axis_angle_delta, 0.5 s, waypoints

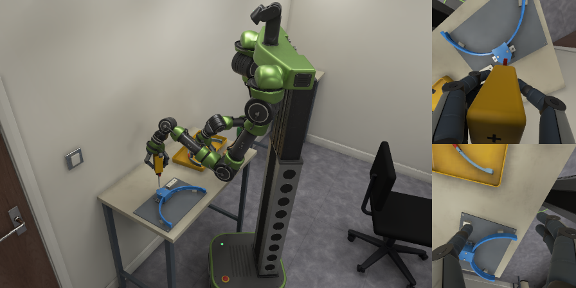R 295 -125 1012, 0 0 -100, -98 19 0, 109, tips 0 -64 146, 12 63 147, -12 62 147. L 530 19 1069, -3 -3 -100, 95 32 -4, 35, tips 0 24 144, 12 -28 147, -12 -28 147. Base. Camera 365 1376 2132, -8 -82 -57, -100 6 4

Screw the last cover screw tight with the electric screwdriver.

right position: 0.2 0.1 -0.1; rotation: -0.05 0.97 -0.23 0.1; thumb: 0.0 0.1 0.0; index: 0.0 0.0 0.0; middle: 0.0 0.0 0.0
left position: 0.3 -0.1 -0.8; rotation: -0.40 0.80 -0.45 0.3; gripper: 2.0; thumb: 0.0 -3.7 -2.0; index: 0.0 3.4 -1.4; middle: 0.0 3.4 -1.4
base: 0.0 0.0 0.0
